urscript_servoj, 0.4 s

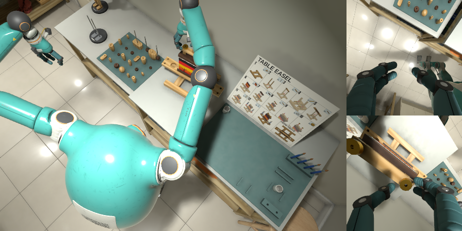R joints 133 36 -91 41 -67 101 98, 628 -104 288, -1 0 -100, -44 90 1, 37, tips 0 -28 146, 12 27 147, -12 26 146. L joints 80 121 -35 110 -59 104 -67, 341 441 302, 0 0 -100, 0 -100 0, 30, tips 0 25 146, 12 -23 147, -12 -23 147. Torso joints 416. Base. Camera -25 -278 1102, 33 13 -93, 32 -95 -2
servoj([2.3210, 0.6336, -1.5819, 0.7206, -1.1614, 1.7672, 1.7026]) # right
rq_move(180) # right
set_thumb([0.000, -0.028, 0.146]) # right
set_index([0.012, 0.027, 0.147]) # right
set_middle([-0.012, 0.026, 0.146]) # right
servoj([1.3899, 2.1148, -0.6185, 1.9225, -1.0233, 1.8077, -1.1679]) # left
rq_move(193) # left
set_thumb([0.000, 0.025, 0.146]) # left
set_index([0.012, -0.023, 0.147]) # left
set_middle([-0.012, -0.023, 0.147]) # left
set_torso([0.416])
set_base([0.000, 0.000, 0.0000])

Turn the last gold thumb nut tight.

servoj([2.3196, 0.6258, -1.5610, 0.7040, -1.1784, 1.7829, 1.4519]) # right
rq_move(194) # left
